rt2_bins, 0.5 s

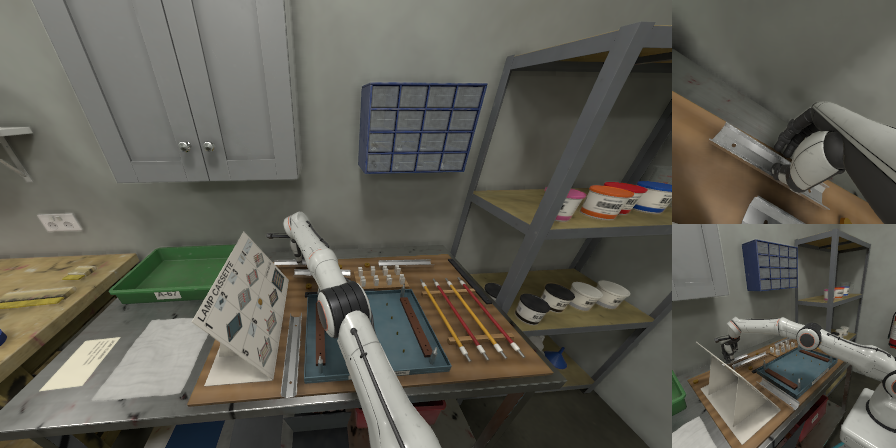R 910 247 35, 1 1 -100, 100 -6 1, 21, tips 21 46 176, 33 88 178, 9 88 178, -14 57 94, -31 55 85. Base. Head -5 28. Camera 34 150 680, 88 -7 -46, -8 -100 0

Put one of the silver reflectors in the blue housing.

0 129 128 133 128 128 128 244 128 134 128 128 120 128 128 120 128 128 128 128 128 128 128 128 128 128 128 128
